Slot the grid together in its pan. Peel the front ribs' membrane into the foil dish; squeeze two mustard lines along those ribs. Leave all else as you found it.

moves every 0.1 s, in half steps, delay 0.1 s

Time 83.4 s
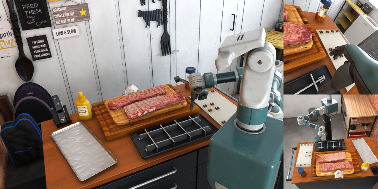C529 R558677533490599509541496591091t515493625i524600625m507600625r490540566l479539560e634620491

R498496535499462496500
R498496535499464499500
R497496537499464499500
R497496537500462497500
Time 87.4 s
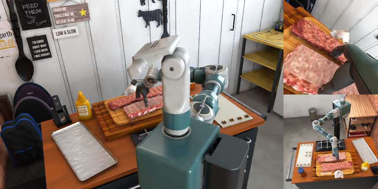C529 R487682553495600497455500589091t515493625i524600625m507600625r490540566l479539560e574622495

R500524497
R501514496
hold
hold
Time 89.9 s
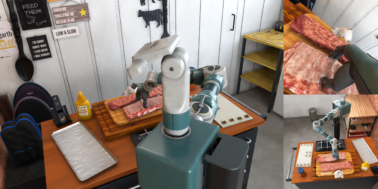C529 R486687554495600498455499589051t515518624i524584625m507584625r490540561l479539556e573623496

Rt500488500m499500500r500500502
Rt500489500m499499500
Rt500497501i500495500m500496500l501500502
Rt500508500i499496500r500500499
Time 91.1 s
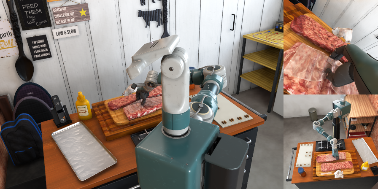C529 R486687554495600498455499589020t516539620i523575625m506574624r490540560l479540554e573623496

R504504493499502499500t500499501i500493499m500493499l500501498
Rt500503500i499491499m500492499r500501498l500501498
Rt501511496i499487498m499488497r500501498
R504506493t501515494i498485497m499486496l500501499
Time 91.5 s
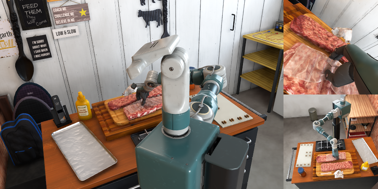C529 R486687554495600498456499590020t516538621i524574625m507573625r490541558l478541552e573622496

Rt501515494i498485497m499486496r499501499
Ri498486497m500487496r499501499
Rt501510496i499487497m500488496
Rt501510496i499487497m500488496r500501499
R504506493i499487497
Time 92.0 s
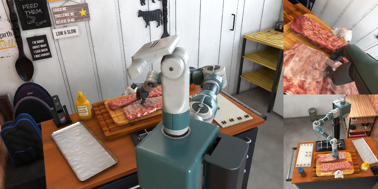C529 R486687554495600499456499590006t517546619i524568625m506567624r490543556l478542551e573622496

Rt501511496i498487497m499488497
R504506493t501511495i498487496m499487496
Rt501512495i498486496
Rm500487495
hold
Rt501512494
Ri498486496m499487495
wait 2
R506504492t500507497i499489497m500490497
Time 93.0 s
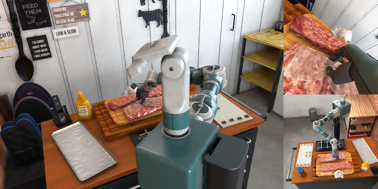C529 R486687555495600499456499590001t517549619i523565625m506565624r490543556l478542551e572622496

R506500492t500503499i499492498m500492498
R506496492t500501500m500493498
R506494492t499501501i499493499
R502486490t499500501
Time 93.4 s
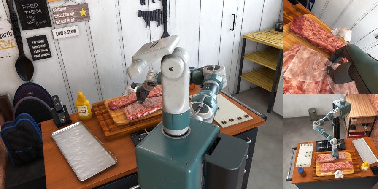C529 R486686554495600498456499590002t517547620i523564625m506564625r490543556l478542551e573622496

R499478490m500494498
R496470490t499499500i500495499
R493464490t500499500i500498499m500498500
R493474493
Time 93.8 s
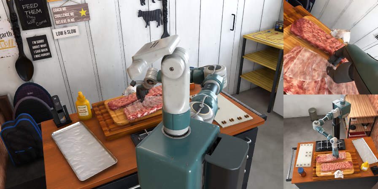C529 R486682553495600498456500590000t516547621i523559624m506559623r490543556l478542551e573622496

R496488496t500501500i500499500
hold
hold
Ri500498500m500499500
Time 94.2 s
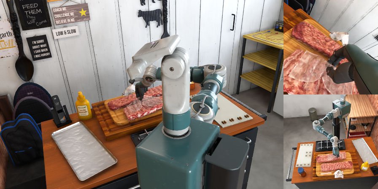C529 R485679553496600498456500590000t516546621i523558624m506558623r490543556l478542551e572622496

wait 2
R494480494501498504500t500502499i500498499m500499500
R489458488501496507500
R483444483503494509500
R479442481504492510500
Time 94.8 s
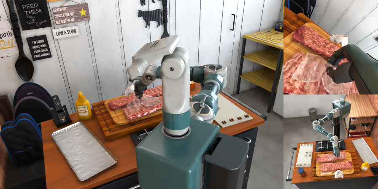C529 R483673552492600498454498589000t516546621i523558624m506557623r490543556l478542551e573621496

R475444477504492513500t500502500
R471448473504494513500
R462450464504494513500
R456452454505492514500m500499500
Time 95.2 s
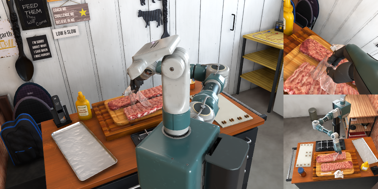C529 R476661547483599501450491586000t516546622i523558624m506557624r490543556l478542551e574620496

R450460445505490514500t500503499
R446468441504490516500
R443476441504492513500i500498500m500498499e483486505
R443478438504492513500
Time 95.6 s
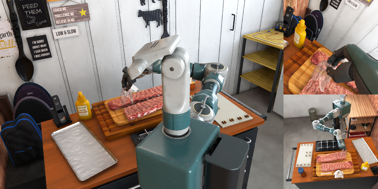C529 R466654538474596503446483583000t516547622i523558624m506557624r490543556l478542551e572620496

R442480437504492513500
R442488437504492513500i499497499
R440492435504492513500
R438492432504492513500
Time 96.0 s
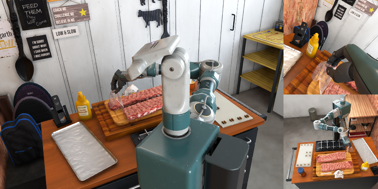C529 R453650525465593504444475579000t516546622i524558625m506557624r490543556l478542551e567617498

R435496430504494513500
R435500430504494513500t501504499e450486512
R435504430503494511500
R435504430503494511500
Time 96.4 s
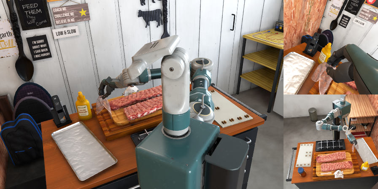C529 R438650511456590504442468575000t516546622i523557624m506557624r490543556l478542551e556614501

R436506431504494510500
R436504431504494510500m500497499
R443504438504494510500
R453502448503494509500e446496499
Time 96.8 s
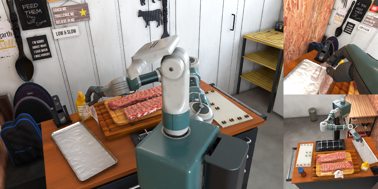C529 R424651497449586504442462572000t516547622i523557624m506557624r490543556l478542551e541613503

R461502457501496507500
R464498460503498506500
R465500461501498504500
R467500465501498504500
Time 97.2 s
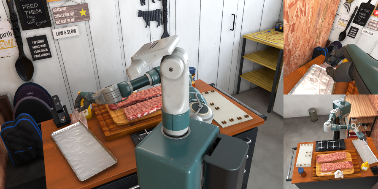C529 R413651486444583504442457569000t516546622i523557624m507557624r490543556l478542551e528613503

R479500476
hold
R501498496
hold
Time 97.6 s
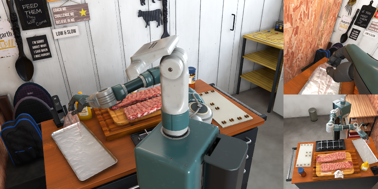C529 R409651482443582504442456569000t516546622i523557624m507557624r490543556l478542551e524613502

hold
hold
hold
hold
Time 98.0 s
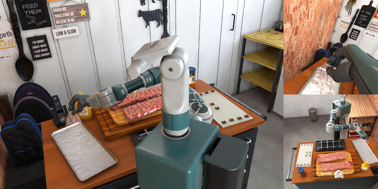C529 R409651483443582504442456569000t516546622i523557624m507557624r490543556l478542551e524613502

hold
hold
hold
hold
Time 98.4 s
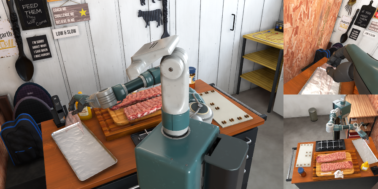C529 R409651483443582504442456569000t516546622i523557624m507557624r490543556l478542551e524613502

hold
hold
hold
hold
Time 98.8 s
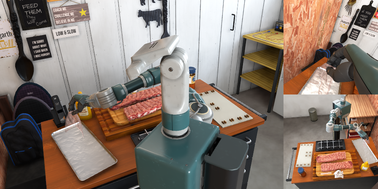C529 R409651483443582504442456569000t516546622i523557624m507557624r490543556l478542551e524613502

hold
hold
hold
hold
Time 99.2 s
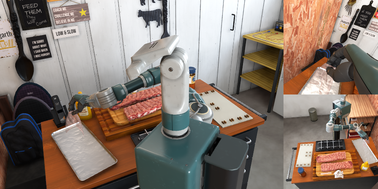C529 R409651483443582504442456569000t516546622i523557624m507557624r490543556l478542551e524613502

hold
hold
hold
hold
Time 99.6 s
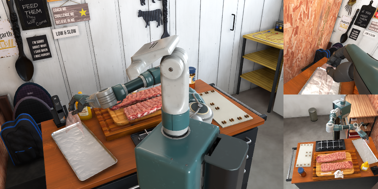C529 R409651483443582504442456569000t516546622i523557624m507557624r490543556l478542551e524613502

hold
hold
hold
hold
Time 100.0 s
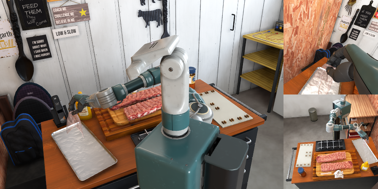C529 R409651483443582504442456569000t516546622i523557624m507557624r490543556l478542551e524613502

hold
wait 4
R496522501500498497500
R493546507500498494500
R490558513500498494500
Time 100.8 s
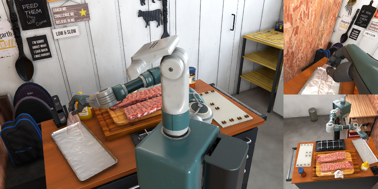C529 R409653483443582504441457568000t516546622i523557624m507557624r490543556l478542551e524614502

R487560515500498494500
R483564520499498493500
R480566522497498491500e480516497
R477566525499498490500
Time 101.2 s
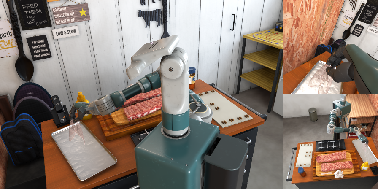C529 R406666487448585502438460568000t516546622i523557624m507557624r490543556l478542551e521619502

R477562528500498492500
R475562529500498492500
R475562532499498493500
R474562531497496491500
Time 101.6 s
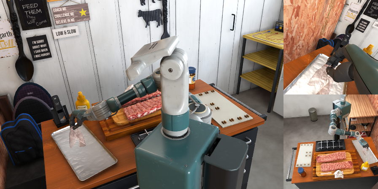C529 R401681493454589500434465567000t516546622i523557624m507557624r490543556l478542551e516623501

R475562529499496490500
R480552525500498492500
R484542518500500494500
R490522510
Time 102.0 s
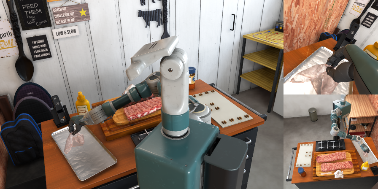C529 R396695500460592498430471566000t516546622i523557624m507557624r490543556l478542551e509628499

hold
hold
hold
hold
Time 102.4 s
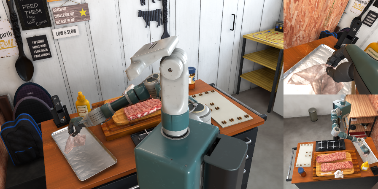C529 R395698502461592498430472566000t516546622i523557624m507557624r490543556l478542551e507629498

Rt500498500i500501500m500501500r500499502l500499501
Rt499486502i500507501m500508501r500499503l501497503
Rt499479502i501512501m500513501r500498508l501498507
Rt499480502r500499505
Rt500488501
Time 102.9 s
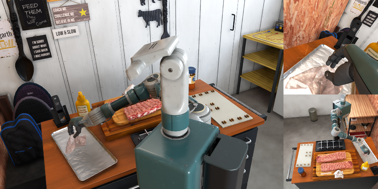C529 R395698502461592498430472566023t515529624i524568625m507568625r490541562l479539557e507629498

Rr500500502l500500502
Rr500500502
Rr500500502l500500501
Rr500500502
hold
R503496497
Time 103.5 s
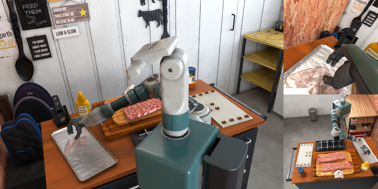C529 R395698502461592498430472566030t515524625i524570625m507570625r490541566l478539559e507629498

R501490499t500498500i500502500m500502501
R504468504497508506500t500492500i500508500m500508501e506486503
R508448511493518510500t500487500i500513500m500513500
R512438519491526514500t500486500i500514500m500513500
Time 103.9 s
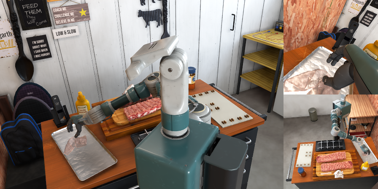C529 R396692503457590498436471571044t515518625i524576626m507577626r490541566l478539559e509627499

R514436523491530514500
R515440524490530515500m500504500
R515448527490530515500t500500499i499500500m499500500
R518458530490530515500t500495500i500504500m500505500
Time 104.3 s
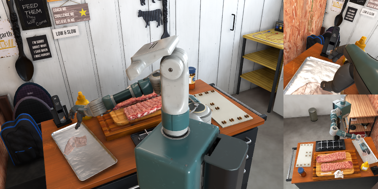C529 R398679510447585503457471585061t515509625i524585626m506585625r490541566l478539559e514625501

R519462531490530515500t500490500i500510500m500510500
R518468533490530515500t500484500i500515500m500516500
R519474534490530515500t500483499i500516499m500517500
R521480536490530515500
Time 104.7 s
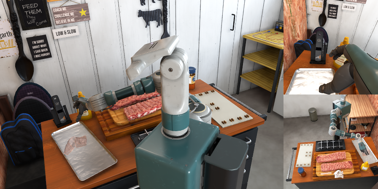C529 R402672518439579509481474595091t515494624i524601626m506600626r490541566l478539559e517625501

R521482536490530515500i500505499
R521484539490532515500
R521488539490532515500e503502500
R521490541490530515500e500502500
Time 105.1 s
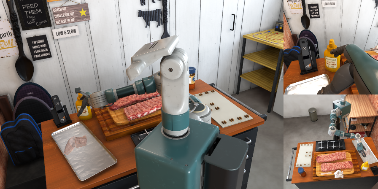C529 R406668526434573517503480598096t515488623i524606624m506606626r490541566l478539559e518627502

R519490543491530517500e500502500
R520492547490530515500e493508498
R519494551490530515500e496508499
R517498558491530514500
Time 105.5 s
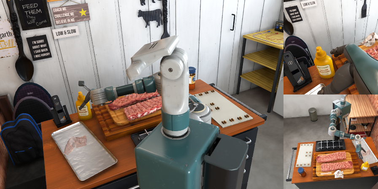C529 R410666537431567527527490596096t515488623i524606624m506606626r490541566l478539559e518627502

R513500562491528514500
R509500558493522513500
R506504547494518508500
R504502527499510504500
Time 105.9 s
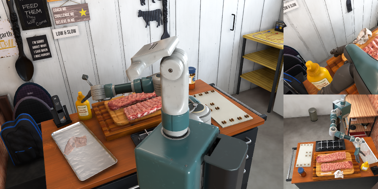C529 R412667551431562536545499589096t515488623i524606624m506606626r490541566l478539559e515629501

hold
hold
hold
hold
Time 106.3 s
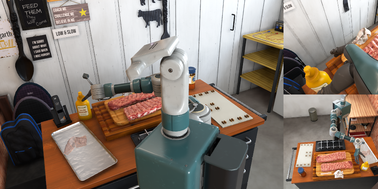C529 R412667554431562538548500588096t515488623i524606624m506606626r490541566l478539559e514629501

hold
Ri499500500r500499502
Rm499501500r500498516l501497507
Ri498500500m498501500r498512541l501501528
Ri498500500r496545553l497527547
Rr497560540l492557539
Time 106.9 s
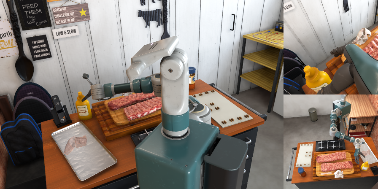C529 R412667554431562538548500588096t515488623i522606624m505606626r489542594l480536577e514629501

Rr499555516l493559518
Rr501526501l495541497
Rr501513498l499518493
Rl500508496
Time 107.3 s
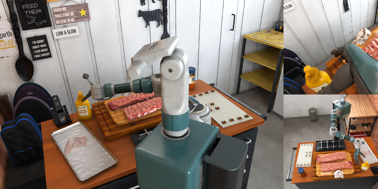C529 R412667554431562538548500588096t515488623i521606624m504607626r487602623l472599605e514629501

hold
hold
hold
hold
hold
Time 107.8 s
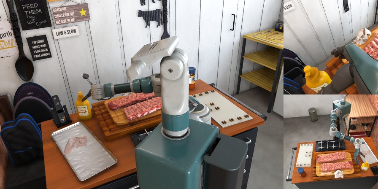C529 R412667554431562538548500588096t515488623i521606624m504607626r488606622l472604602e514629501

hold
R488500511
R474502525
R468504531
R471504531
